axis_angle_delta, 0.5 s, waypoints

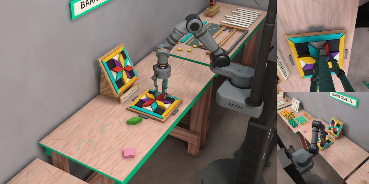R 492 192 65, 0 0 -100, -78 -62 0, 44. Base. Camera -423 1917 1377, 44 -70 -55, -85 -53 0

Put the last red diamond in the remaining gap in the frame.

position: 0.0 0.0 -1.0; rotation: 0.83 -0.41 0.37 0.3; gripper: 3.8
base: 0.0 0.0 0.0
